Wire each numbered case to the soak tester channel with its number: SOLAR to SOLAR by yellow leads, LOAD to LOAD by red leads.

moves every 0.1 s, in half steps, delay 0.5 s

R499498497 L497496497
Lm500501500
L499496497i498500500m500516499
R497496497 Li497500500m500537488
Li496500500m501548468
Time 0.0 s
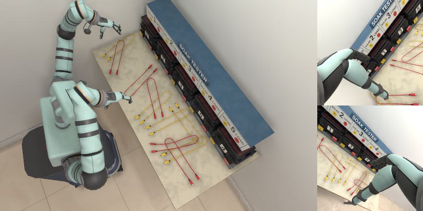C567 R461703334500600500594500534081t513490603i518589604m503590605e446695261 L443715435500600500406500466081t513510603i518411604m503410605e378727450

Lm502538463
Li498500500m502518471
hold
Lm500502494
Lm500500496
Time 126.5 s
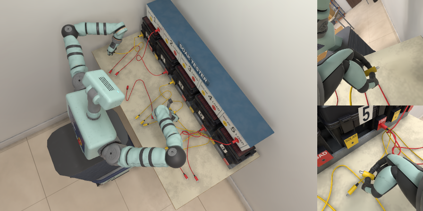C567 R530803359504578563564546439001t515529590i516547591m506538553e522727280 L432794466503598519564484575002t515473589i516454591m505462552e377741460

R519508502498506504500m500499501 L553462479505546478500t504480488i505520483
Rt502514492i502486491 L554462480507546479500t503484491i504517487
Rt502512494i501488493 L554462480509546480500t503488494i503514490m500499499
L554464480509546480500t502491496i502511493
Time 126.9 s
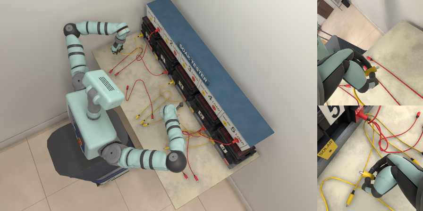C567 R533804355506578562535556425002t515528590i515547592m506539551e522729278 L443787462524596517581471552002t514472589i516454591m505462552e380739460

L556464481511546481500
L556466481511546481500t501490495i502512492m500501501
L555468483512548481500i502512492
L553468484514548482500t502487494i502514490
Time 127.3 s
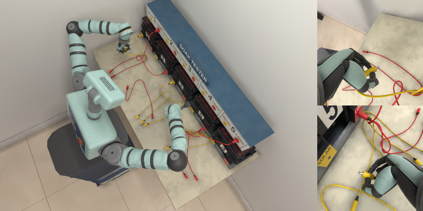C567 R537806355506579561530557423002t514528590i516547592m506538552e523731279 L456779457543590508588456519002t515473589i516454591m505462552e386734460

L552468485514548482500t503484492i503516488
R498498499502500501500 L552470485516548483500t503482490i504518486
L549472487518548484500t503480488i505519484
L549474488519548482500t503478487i505521482
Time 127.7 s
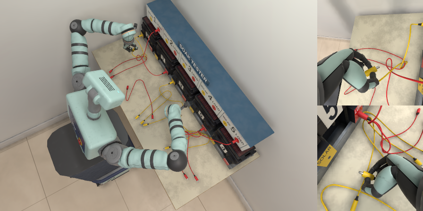C567 R537806355506579561530557423002t515528590i515547592m506538552e523731279 L471771453558582495579443480003t515473590i516454591m505462552e393730459

R499496497 L549476493520546485500e519490495
L548476495519540486500
L547480496513524490500
L543486501504510495500
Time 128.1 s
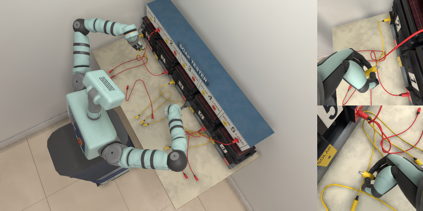C567 R537806355505579561530557424002t515528590i515547592m506538552e523731279 L482765450563576484561439450002t515473589i516454591m505462552e397728459

L528490501
L507494499501500498500
Lt504482490i505519485
Lt503486493i503515489m500499499
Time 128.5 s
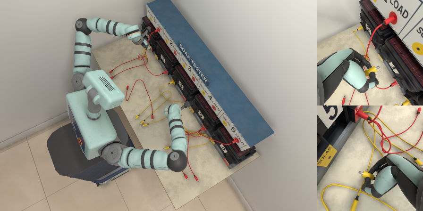C567 R537806355505579562530557424002t515528590i515547592m506538552e523731278 L493760448563573473535443426002t514473589i516454591m505462552e401726458

Lt503490495i503512492
Lt502491496i502511493
R500498500 L500498500
L498498499
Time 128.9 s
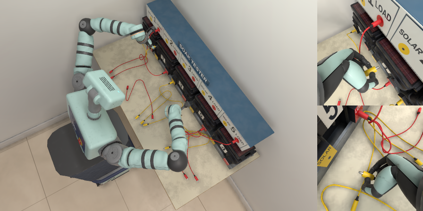C567 R537806355505579561530557424002t515528590i515547592m506538552e523731278 L498759448563572472532443424002t514473589i516454591m505462552e406726457

R498498499
hold
hold
R521498511500504500500 L521496511499496502500m500501501
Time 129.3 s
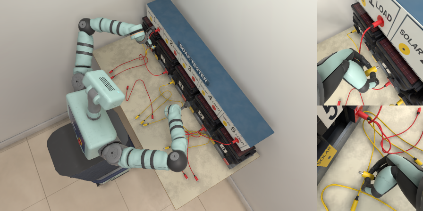C567 R537806355505579562530557424002t515528590i515547592m506538552e523731278 L498759448564572473532443424003t515473590i516454591m505461552e406726457

R542498525500506500500 L545496526498492504500
R547498527500506500500t501513494i503487492e506504537 L553498529498490504500t502489495i502512492
R544498524500506500500t502515492i504485490 L546498524499490502500t502486494i502514490
R533496519t502518490i504483488 L535494520500494500500t503484492i503516488
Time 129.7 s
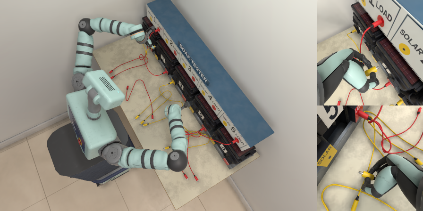C567 R537806355505579562530557424002t515528590i515547592m506538552e523731279 L498759448564572473532443424003t515473590i517454591m505461552e406726457

R523496512t502520488i504481486 L525492513t503482490i504517486
R513496506t503522486i505480484 L513496506t503480488i505519484
Rt502518489i504483487 Lt503480489i505519485
Rt502514493i503486491m500501499 L498496499t502484493i503515489m500499499
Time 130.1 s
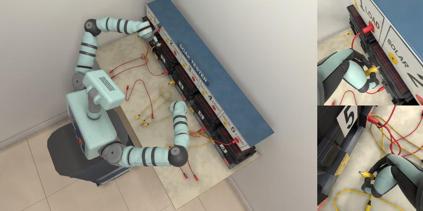C567 R546806361507579561527557423002t515528590i515547592m506538552e524732284 L507760454563574475538443427003t515473590i516454591m505462552e414725455

R498496499t501511495i502489493 Lt502489495i503512492
Rm500501500 Lt501491496i502510493
Rm500500501 Lt502491496
Lm500501501
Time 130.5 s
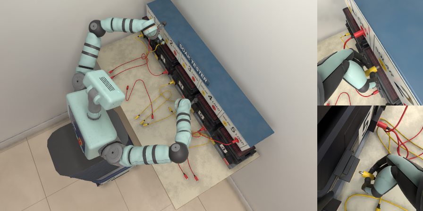C567 R550806363508579561526557422001t515528590i516547592m506538552e525733287 L512759457563574476539443428002t515473589i516454591m505462552e420725454

hold
hold
R503496499 L503496499
R505496498 L506498501
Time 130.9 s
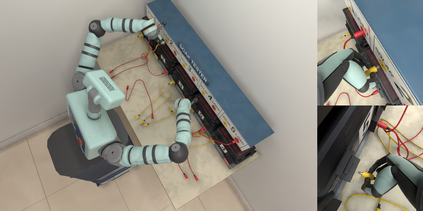C567 R550806363508579561526557422003t515527590i517547592m506539552e525733288 L512759457564573476539443428003t515473590i516454591m505461552e420725454

R507498499 L506498501
R506498501 L506496502
R506496502 L506496502
R506496502 L504496502
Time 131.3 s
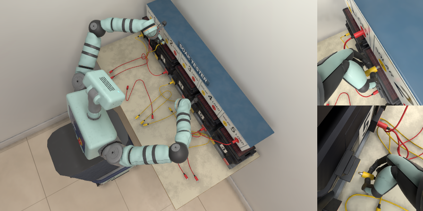C567 R551806363508579561526557422003t515527590i517547592m505538552e525733288 L512759457564573476539443428003t516474590i517454591m505462552e420725454

Rt503515493i501486491 Lt502489495i502512492
Rt504517491i502484489 Lt502486494i502514491
Rt505519489i503482487 Lt503484492i503516489
Rt505521487i504481485 L502498501t503482490i504517487
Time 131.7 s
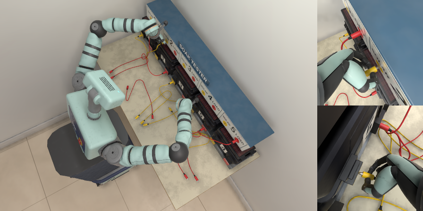C567 R552806364508579561526557422002t514527590i517547592m505538552e525733288 L514759458564573476539443428003t515474590i517454591m505462552e422725453

Rt506523485i505479483 Lt504480488i505519485
Rt506524484 Lt504478487i505520483
hold
L503498499499498502500
